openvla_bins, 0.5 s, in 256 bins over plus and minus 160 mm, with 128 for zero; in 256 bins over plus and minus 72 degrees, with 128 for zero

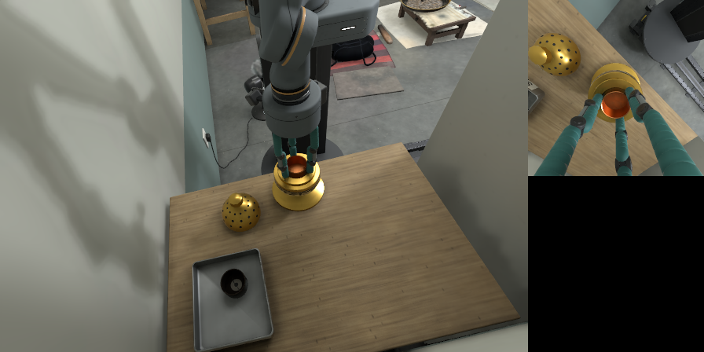R 73 -27 621, 14 57 81, -13 -80 59, 49. Base. Camera 597, -14 -58 -81

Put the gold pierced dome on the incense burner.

128 128 128 128 128 128 190 128 128 128
